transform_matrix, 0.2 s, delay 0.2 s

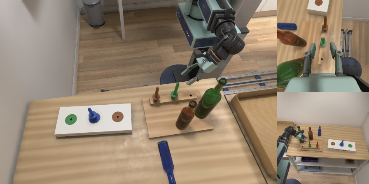R 278 490 210, 65 9 -76, 14 -99 0, 45. Camera 571 931 854, -7 -52 -85, -99 15 -1
matrix: 0.751 0.135 0.647 0.278 0.101 -0.991 0.090 0.490 0.653 -0.002 -0.758 0.210; gripper: 0.045

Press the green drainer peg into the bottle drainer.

matrix: 0.751 0.135 0.646 0.289 0.101 -0.991 0.090 0.491 0.653 -0.002 -0.758 0.189
